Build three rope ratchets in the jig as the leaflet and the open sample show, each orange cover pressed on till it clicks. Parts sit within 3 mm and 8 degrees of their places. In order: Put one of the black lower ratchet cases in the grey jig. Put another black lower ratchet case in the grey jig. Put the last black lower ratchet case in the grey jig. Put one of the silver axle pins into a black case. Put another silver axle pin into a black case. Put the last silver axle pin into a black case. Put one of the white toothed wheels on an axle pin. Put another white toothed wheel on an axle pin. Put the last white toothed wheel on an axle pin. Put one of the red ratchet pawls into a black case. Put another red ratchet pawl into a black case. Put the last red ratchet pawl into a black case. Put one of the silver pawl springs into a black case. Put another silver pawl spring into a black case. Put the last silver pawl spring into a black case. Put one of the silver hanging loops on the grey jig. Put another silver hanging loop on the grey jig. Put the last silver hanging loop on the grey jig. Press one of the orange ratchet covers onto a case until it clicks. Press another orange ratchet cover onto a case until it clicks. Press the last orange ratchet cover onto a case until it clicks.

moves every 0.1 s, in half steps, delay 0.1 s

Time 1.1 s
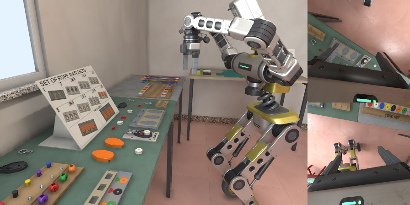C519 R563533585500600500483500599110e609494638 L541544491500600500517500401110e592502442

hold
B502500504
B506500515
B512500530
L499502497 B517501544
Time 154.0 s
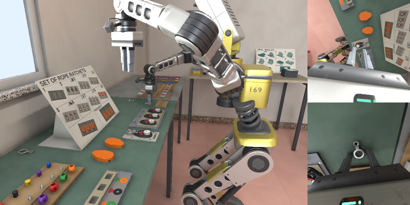C519 R494608567500600500512500599045e557536599 L476533432500600500428500569018e525502384

hold
hold
hold
hold
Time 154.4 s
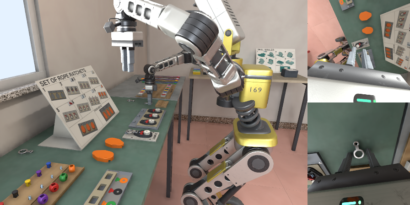C519 R494608567500600500512500599045e557536599 L476533432500600500428500569018e525502384

hold
hold
hold
hold
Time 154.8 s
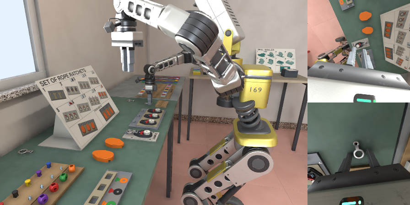C519 R494608567500600500512500599045e557536599 L476533432500600500428500569018e525502384

hold
hold
hold
hold
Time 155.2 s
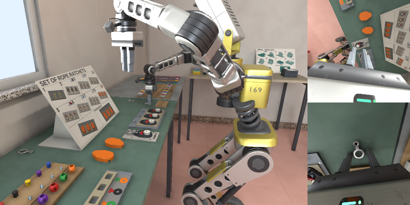C519 R494608567500600500512500599045e557536599 L476533432500600500428500569018e525502384

hold
hold
hold
hold
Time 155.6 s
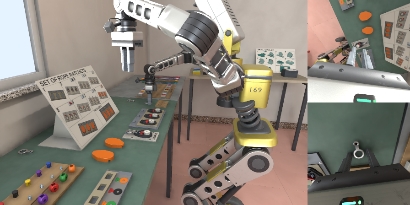C519 R494608567500600500512500599045e557536599 L476533432500600500428500569018e525502384

hold
hold
hold
hold
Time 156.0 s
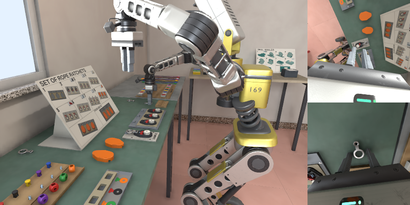C519 R494608567500600500512500599045e557536599 L476533432500600500428500569018e525502384

hold
hold
hold
hold
